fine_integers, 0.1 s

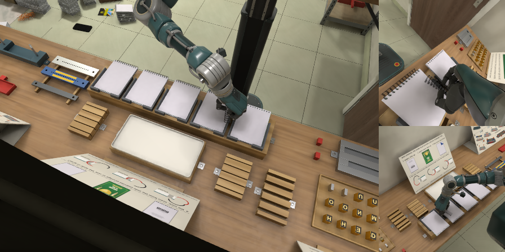R 453 33 96, 4 -18 -98, -21 96 -18, 7, tips 17 31 106, 18 62 108, 7 44 69, -10 41 61, -22 40 55. Base. Camera 935 83 817, -46 -18 -87, -38 93 1
45260,3285,9595,-3278,30919,-2801,725,1736,3064,10642,1781,6196,10795,670,4383,6868,-968,4098,6103,-2153,4002,5535,0,0,0

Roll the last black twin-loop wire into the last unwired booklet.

43589,3851,9442,-8650,29552,-2688,543,1718,3081,10576,1784,5966,10698,667,4386,6892,-985,4075,6114,-2129,4002,5531,0,1,0
